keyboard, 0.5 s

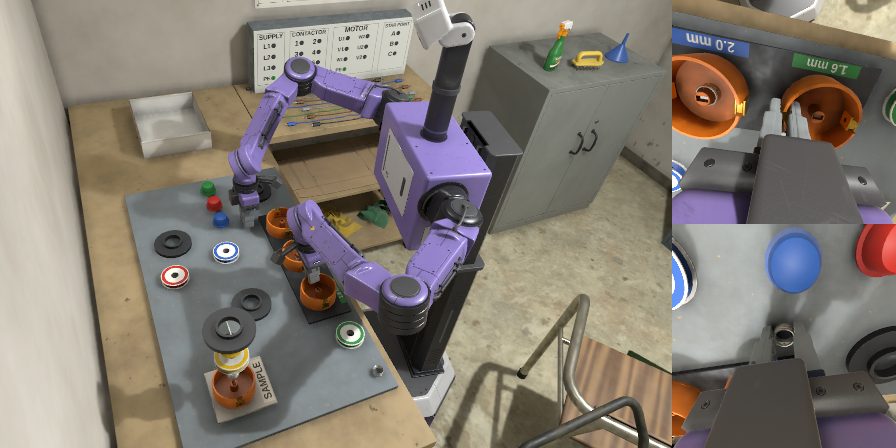R -166 1051 1115, 0 100 0, -41 0 91, 24. L 31 1022 889, 12 99 5, 41 0 -91, 11. Base. Camera 1078, 6 68 73, 100 -9 0

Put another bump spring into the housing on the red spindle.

R> x24 L> f3 x11
